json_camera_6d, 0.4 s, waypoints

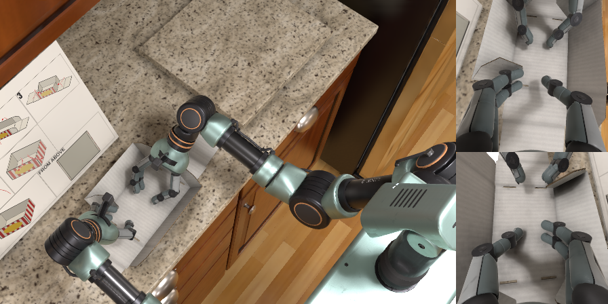R -184 92 1621, -49 74 45, -80 -59 9, 29, tips 0 -23 145, 12 23 147, -12 22 146. L -243 149 1564, 25 -9 96, 87 47 -18, 29, tips 0 24 145, 12 -21 146, -12 -23 147. Base. Camera 2425, 6 -46 -89
{"right": {"position": [-0.184, 0.092, 1.621], "rotation": [-0.334, 0.316, -0.888, -0.803, -0.589, 0.093], "gripper": 0.029, "thumb": [0.000, -0.023, 0.145], "index": [0.012, 0.023, 0.147], "middle": [-0.012, 0.022, 0.146]}, "left": {"position": [-0.243, 0.149, 1.564], "rotation": [0.433, -0.880, -0.195, 0.866, 0.466, -0.182], "gripper": 0.029, "thumb": [0.000, 0.024, 0.145], "index": [0.012, -0.021, 0.146], "middle": [-0.012, -0.023, 0.147]}, "base": [0.000, 0.000, 0.000]}

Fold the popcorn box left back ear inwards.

{"right": {"position": [-0.183, 0.096, 1.628], "rotation": [-0.344, 0.313, -0.885, -0.806, -0.582, 0.107], "gripper": 0.034, "thumb": [0.000, -0.025, 0.146], "index": [0.012, 0.024, 0.147], "middle": [-0.012, 0.028, 0.149]}, "left": {"position": [-0.248, 0.119, 1.597], "rotation": [0.433, -0.880, -0.195, 0.865, 0.467, -0.184], "gripper": 0.029, "thumb": [0.000, 0.024, 0.145], "index": [0.012, -0.022, 0.146], "middle": [-0.012, -0.024, 0.147]}, "base": [0.000, 0.000, 0.000]}
